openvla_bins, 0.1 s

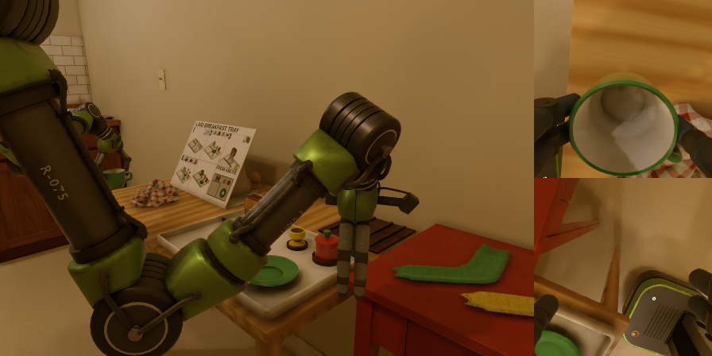R 136 139 571, 2 96 26, -27 26 -93, 106, tips 0 -62 145, 12 61 147, -12 61 146. L -573 -15 1364, 2 96 27, 69 -21 69, 68, tips 0 44 145, 12 -40 146, -12 -41 147. Base. Camera 1201, -2 -96 -27

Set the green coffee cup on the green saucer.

128 128 128 128 128 128 215 128 128 128 128 128 128 128 128 128 138 127 113 128 134 130 106 128 128 128 128 128 128 128 128 128 128 128 128
